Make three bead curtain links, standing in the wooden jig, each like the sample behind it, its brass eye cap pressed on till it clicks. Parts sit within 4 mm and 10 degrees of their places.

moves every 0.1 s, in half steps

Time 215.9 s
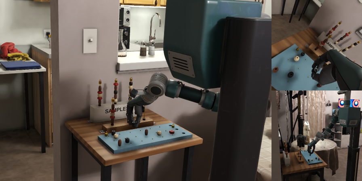C515 R501617575497600503439496579009t515533625i524558626m506557626r490541561l478540555e599584541

R490428574500510500500
R490430576500510500500
R490428576500510500500
R490432576503510500500
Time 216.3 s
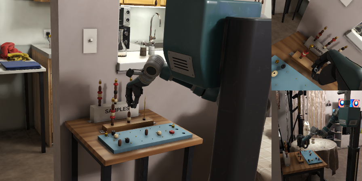C515 R499602592497600503445496583009t515533625i524558626m506557626r490541561l478540555e592579552

R488440572503510500500
R488456562500508500500
R489476551
R490492532
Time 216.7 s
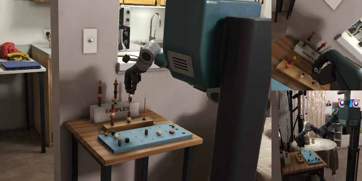C515 R497593607498600503449496586009t515533625i524558626m506557626r490541561l478540555e585574559

hold
R498498499
hold
hold
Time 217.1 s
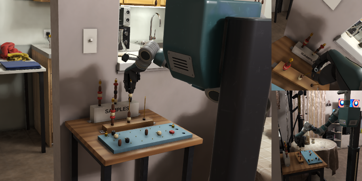C515 R496593608498600503449496586009t515533625i524558626m506557626r490541561l478540555e584573560

R500512497
R500524497
R500526497
R501524498
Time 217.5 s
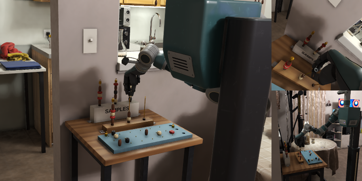C515 R496597609498600503449496586009t515533625i524558626m506557626r490541561l478540555e585574558

R502520501
R500514503
R500512500
R498512496
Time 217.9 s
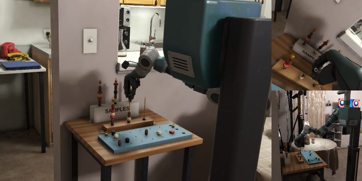C515 R496600609498600504449496586009t515533625i524558626m506557626r490541561l478540555e586575557

hold
hold
R500500497
hold
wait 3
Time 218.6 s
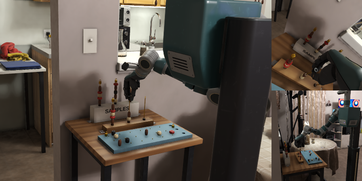C515 R496602609498600504449496586009t515533625i524558626m506557626r490541561l478540555e585575557

R500514497
R500530497e505502496
R500548497e506506492
R501556498e504510488
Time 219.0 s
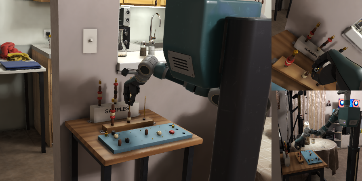C515 R496609609498600503449496586009t515533625i524558626m506557626r490541561l478540555e586576556

R500550497
R500536497
R500518497
hold
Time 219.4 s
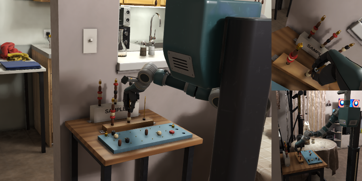C515 R496616609498600504449496586009t515533625i524558626m506557626r490541561l478540555e587578554

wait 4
R500502497
hold
hold
Rt500504499
Rt500501500i500499500m500499500
Rt500499500i500501500m500501500
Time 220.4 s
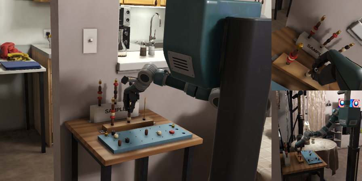C515 R496616609498600504449496586010t515532625i524558626m506557626r490541561l478540555e587578553

Rt500499500i500502500m500502500
Rt500498500i500502500m500502500
Rt500498500i500503500m500503500
Rt500495500i500507500m500506500r500500501l500500501
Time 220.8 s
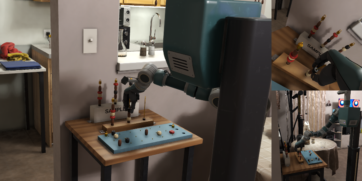C515 R496616609498600504449496586016t514530625i524562626m506561626r490541561l478540555e587578553

Ri499507499m500507499r500500502l500500502
Ri499504499
Rt501500500m500502500r500500502l500500502
Rr500500502
Rl500500502
R498496499r500500502
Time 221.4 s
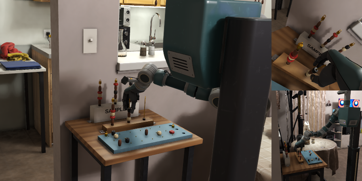C515 R496616609498600504449496586024t515527625i523567625m506567625r490541564l478540558e587578553

R500480497
R501460498r500499501l501499501
R509448504
R520448507
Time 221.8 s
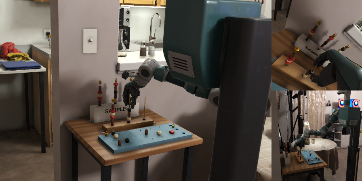C515 R497609610498600504449496586024t515527625i523567625m506566625r490540566l479539560e587576555

R532466496
R539488479
R540510450500502500500
R539526427
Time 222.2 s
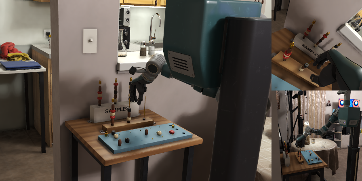C515 R505606606497600504450495586024t515527625i523567625m506566625r490540566l479539560e595577553

R534540414e553520457
R531546414
R529548420
R528548426
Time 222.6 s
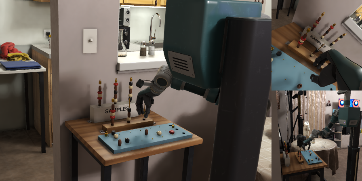C515 R513615588497600504450495587024t515527625i523567625m506566625r490540566l479539560e606582543

R519542442
R512534462
R506518482
hold
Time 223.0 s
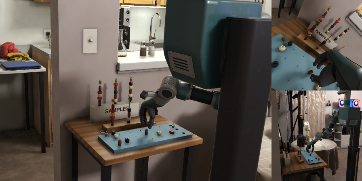C515 R516622579497600504450495587024t515527625i523567625m506566625r490540566l479539560e611583536

hold
R498512499501502498500t500502499i500498500m500498500
R500526500t500505499i500499500l500500499
R500532497t500507498i500498499m500497499r500500498l500500498
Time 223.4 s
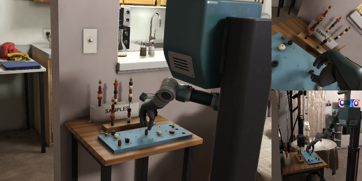C515 R516625580498600504451495587021t515529624i523566625m506565625r490540566l479539560e610584535

R500530497t500501500i500499500m500499500r499500500l500501500
R500524497t500498500i500499500l500500501
R500518497t500497501r500500501
R500510497
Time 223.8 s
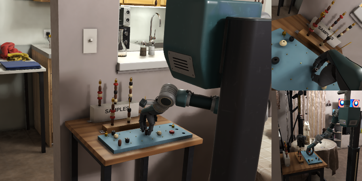C515 R516631580498600504451496587019t515530624i523565625m506564625r490540566l479539560e610585534

hold
hold
Rt500505500i500496500m500495500
hold
Rt500505500i500496500m500495500
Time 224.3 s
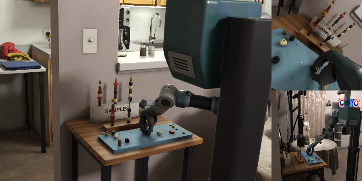C515 R516631580498600504451496587012t515533624i523562625m506560625r490540566l479539560e610585534

Rt500505500i500496500m500495500
Ri500496500m500495500
Rt500499500i500501500m500494500
Ri500501500m500494500
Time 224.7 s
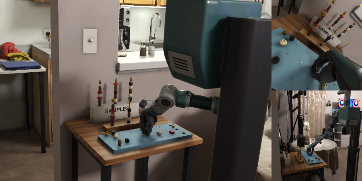C515 R516631580498600504451495587007t515535625i524559626m506555626r490540566l479539560e610585534

Rt500507498i500497499m500499499l500500499
Rm500500498r500501498l500500498
Rr500500497l501500497
R500494497t501504499m500499499r500500497
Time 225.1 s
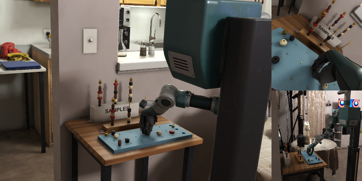C515 R516631580498600504451496587004t514537624i524560625m506553624r490540564l479539558e610585534

R500486497i499496499r500500497l501501498e505494511
R497470500
R495454504
R487440515
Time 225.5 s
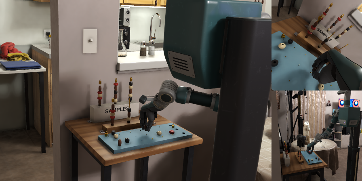C515 R516625580498600504451495587004t514537624i524560626m506553624r490540561l479540556e610584536

R475430531
R464426548500498500500t502505499r500501499l500500499
R459426554m500500501
R461428555i499495499
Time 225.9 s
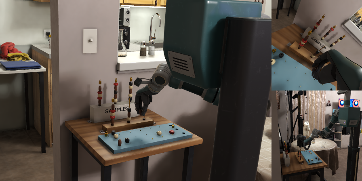C515 R509610590498600504450496587004t515537624i524560626m506553625r490541561l479540555e601581545

R459426554
R461430555m500500499
R460440553
R465458549i499495498r499500499l500501499e459470540
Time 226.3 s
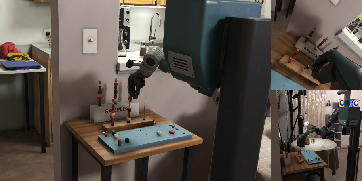C515 R500596602498600504450496587004t515537625i524560626m506553624r490541560l479540555e589576556

R472478539
R483492524t502506498m500499500
R491496509r500501499
hold
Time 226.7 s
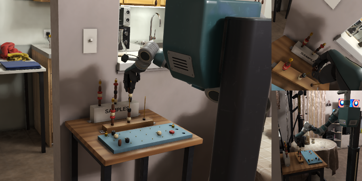C515 R496593609498600504450496587004t515537624i524560626m506553624r490541559l478541554e584573560

hold
hold
R502512497
R502522497
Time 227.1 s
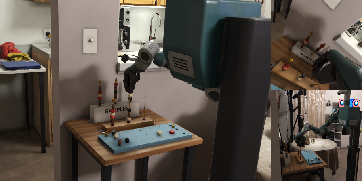C515 R496594609498600504450495587003t515537624i524560626m506553624r490542559l478541554e585573559

R502526497
R502524497
R501518498
R499512502
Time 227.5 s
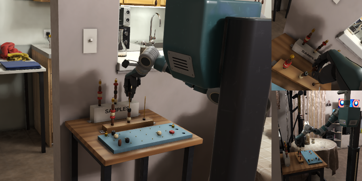C515 R497599609498600504450496587003t515537624i524560626m506553624r490542559l478541554e586575558

R500512500
R500512497
hold
hold
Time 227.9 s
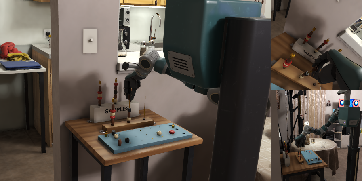C515 R497601609498600504450496587003t515537624i524560626m506553624r490542559l478541554e586575557

R500500497
hold
R500502497
R500518497
R500538497
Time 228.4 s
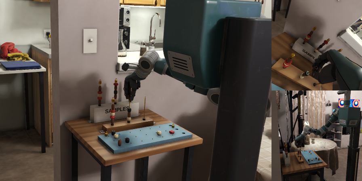C515 R497603609498600504450495587003t515537624i524560626m506553624r490542559l478541554e586575556

R500546497
R500540497
R500524497
hold
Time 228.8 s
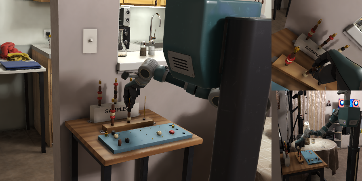C515 R497611609498600504450496587003t515537624i524560626m506553624r490542559l478541554e587577554

hold
hold
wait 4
Rt501503499i499497499
Rt499500500i500499500
